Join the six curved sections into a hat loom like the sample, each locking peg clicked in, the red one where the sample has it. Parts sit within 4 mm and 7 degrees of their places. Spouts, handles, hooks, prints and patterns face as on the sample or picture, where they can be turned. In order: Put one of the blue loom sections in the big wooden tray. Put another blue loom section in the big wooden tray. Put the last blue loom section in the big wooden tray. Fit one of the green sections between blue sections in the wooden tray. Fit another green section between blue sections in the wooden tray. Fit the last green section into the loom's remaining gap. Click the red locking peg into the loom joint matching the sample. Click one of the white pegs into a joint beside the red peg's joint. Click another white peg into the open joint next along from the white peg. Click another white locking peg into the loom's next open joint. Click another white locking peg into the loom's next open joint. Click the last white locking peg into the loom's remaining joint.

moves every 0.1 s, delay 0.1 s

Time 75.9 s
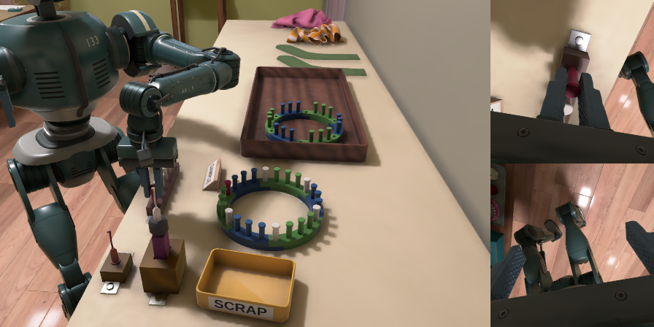C532 R374588418499600500409500459110e308561400 L450630426500600500400500506014e486582493

L511465508500495500500
L522468517500490500500
L533480526500485500500
L540492532500481500500
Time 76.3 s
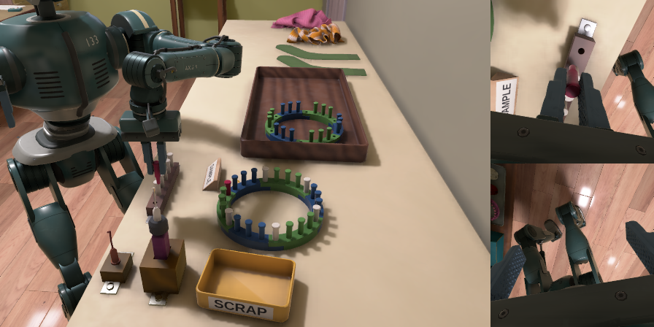C532 R374588418500600500409500459110e307561400 L454616430500600499400500499014e489576496

L544498534501480500500
L544499534501480500500e520499542
L543499534500480500500
L543499534500479500500
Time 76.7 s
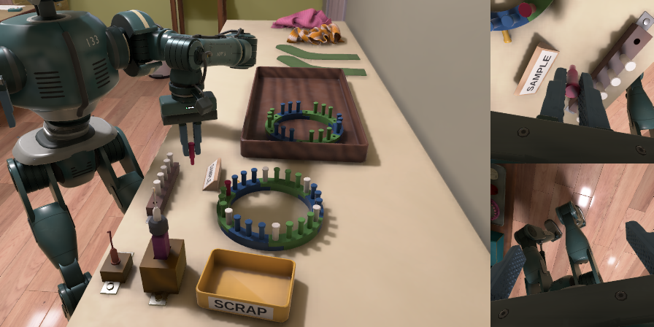C532 R374588418500600500409500459110e307561400 L472614443500600499404500471014e498576513

L544499534501479500500
L544500533501480500500
L544500533500480499500
L544501534500480499500
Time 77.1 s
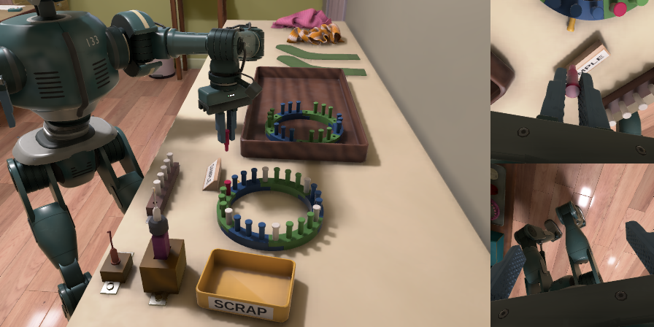C532 R374588418500600500409500459110e307561400 L491613458500600500418499443014e503577530

L544502534500480500500e502500535
L543502534500479500500e500499532
L543503534500479500500e499500529
L543503534501480500500e498502525
